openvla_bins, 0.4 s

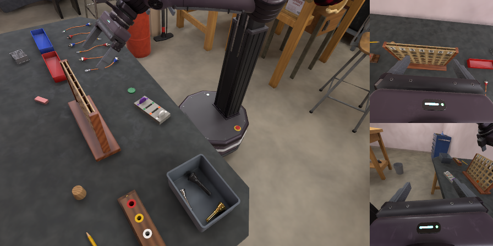R -103 -478 989, 41 84 -35, -84 20 -51, 110. L -272 -204 690, -67 72 20, -56 -66 51, 110. Camera 670, 6 -64 -77

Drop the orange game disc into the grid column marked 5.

128 128 128 128 128 128 255 143 120 133 128 128 128 255
